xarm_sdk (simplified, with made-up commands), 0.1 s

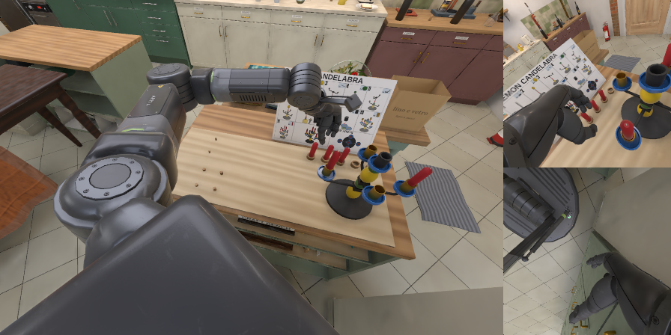R 38 -295 735, -86 -17 -48, 50 -10 -86, 96, tips 15 -12 123, 24 105 124, 6 106 125, -10 40 66, -21 39 60. L 505 176 1051, 2 -23 -97, -100 0 -2, 32, tips 15 -24 124, 24 -70 125, 6 -71 125, -10 -39 62, -22 -39 56. Base. Head 44 53. Camera 44 52 1452, 43 42 -80, 69 -72 0
right.set_servo_cartesian([37.8, -295.3, 734.9, -119.5, 9.7, 95.9])
right.set_gripper_position(850)
right.move_thumb(15.0, -12.3, 123.0)
right.move_index(23.7, 105.4, 124.3)
right.move_middle(6.1, 106.3, 125.3)
right.move_ring(-10.0, 39.8, 66.1)
right.move_little(-21.0, 39.2, 59.9)
left.set_servo_cartesian([505.2, 176.1, 1050.6, -178.9, -13.4, -90.1])
left.set_gripper_position(281)
left.move_thumb(14.9, -23.6, 123.8)
left.move_index(23.6, -70.2, 124.9)
left.move_middle(6.4, -70.6, 124.9)
left.move_ring(-9.7, -39.5, 62.5)
left.move_little(-21.7, -39.4, 55.9)
base.move(0.0, 0.0, 0.0)
head.move(43.9, 53.2)

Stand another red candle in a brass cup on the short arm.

right.set_servo_cartesian([38.0, -295.3, 734.9, -119.4, 9.7, 95.9])
right.move_thumb(14.9, -12.0, 123.1)
right.move_index(23.1, 105.6, 124.3)
right.move_middle(5.9, 106.3, 125.3)
right.move_ring(-10.0, 39.8, 65.9)
right.move_little(-21.6, 39.3, 60.5)
left.set_servo_cartesian([541.2, 196.9, 1011.7, -179.1, -6.7, -90.1])
left.set_gripper_position(283)
left.move_thumb(15.0, -23.3, 123.8)
left.move_middle(6.3, -69.9, 124.9)
left.move_ring(-9.8, -40.1, 65.5)
left.move_little(-20.9, -39.3, 57.2)
